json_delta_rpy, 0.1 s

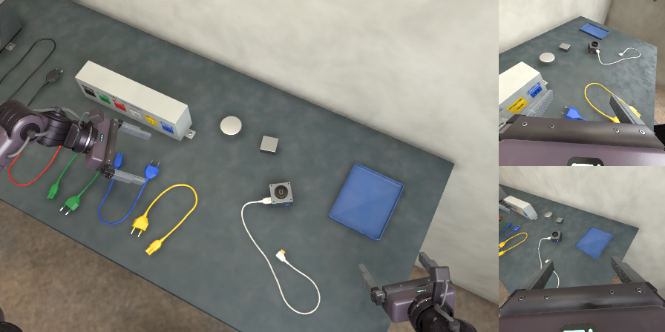R 511 -318 203, 61 49 -62, 58 -81 -6, 110. L 553 270 111, 28 -75 -61, -91 -40 7, 110. Camera 187 -193 1160, 38 20 -90, 41 -91 -3

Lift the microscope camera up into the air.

{"right": {"position": {"x": 2.8, "y": 5.0, "z": -1.2}, "rotation": {"roll": 0.1, "pitch": 0.6, "yaw": -1.5}, "grip": 0.73}, "left": {"position": {"x": -0.3, "y": -1.9, "z": 0.5}, "rotation": {"roll": 0.1, "pitch": 0.6, "yaw": 0.5}, "grip": 0.64}}
